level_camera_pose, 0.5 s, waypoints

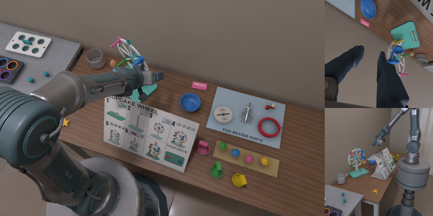R -77 819 536, 25 77 58, -97 19 16, 39. Base. Camera 1161, -3 90 43, 100 3 0
R481705384525577558403519516039 B500500500

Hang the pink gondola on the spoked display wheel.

R512707347510586550413532463039
